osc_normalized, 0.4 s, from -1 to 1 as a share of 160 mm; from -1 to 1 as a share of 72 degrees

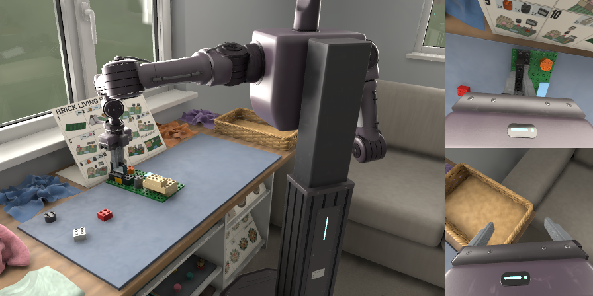R 450 -314 157, 65 -18 -74, -26 -96 1, 110. L 315 535 91, 0 0 -100, 64 -77 0, 15. Base. Camera -902 640 683, 85 -35 -41, -37 -93 3

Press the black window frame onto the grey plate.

[0.000, 0.000, 0.000, 0.000, 0.000, 0.000, -1.00, 0.012, -0.007, -0.017, 0.000, 0.001, -0.003, 0.99, 0.000, 0.000, 0.000]
